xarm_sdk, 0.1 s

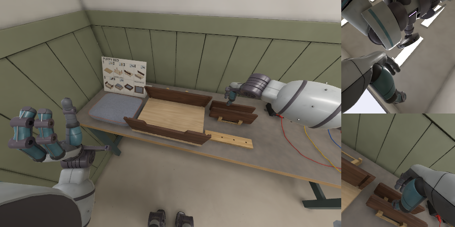R 696 -317 1024, 11 -2 -99, 98 -17 11, 36, tips 21 30 153, 33 86 155, 9 86 154. L 279 284 1332, 54 -10 84, 82 29 -50, 69, tips 21 -13 153, 34 -103 154, 9 -103 154. Base. Head 5 50. Camera 129 7 1526, 64 6 -77, 9 -100 0
right.set_servo_cartesian([696.0, -317.3, 1023.8, 173.8, 0.0, 80.4])
right.set_gripper_position(256)
right.move_thumb(21.2, 29.7, 153.1)
right.move_index(33.5, 86.0, 154.8)
right.move_middle(8.9, 86.0, 154.4)
left.set_servo_cartesian([278.7, 284.3, 1331.6, -30.6, 13.6, -78.6])
left.set_gripper_position(494)
left.move_thumb(21.0, -13.4, 152.8)
left.move_index(33.5, -102.9, 154.4)
left.move_middle(9.0, -103.0, 154.4)
base.move(0.0, 0.0, 0.0)
head.move(4.9, 50.0)

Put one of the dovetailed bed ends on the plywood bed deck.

right.set_servo_cartesian([684.5, -368.6, 992.4, 172.5, 0.2, 80.3])
right.set_gripper_position(260)
right.move_thumb(21.3, 29.4, 153.1)
right.move_index(33.5, 86.2, 154.9)
right.move_middle(8.9, 86.2, 154.5)
left.set_servo_cartesian([278.8, 284.4, 1332.0, -30.7, 13.5, -78.7])
left.set_gripper_position(493)
left.move_thumb(21.3, -13.9, 153.0)
left.move_index(33.5, -102.7, 154.4)
left.move_middle(9.0, -103.2, 154.3)
base.move(0.2, -0.1, 0.0)
head.move(5.0, 49.9)
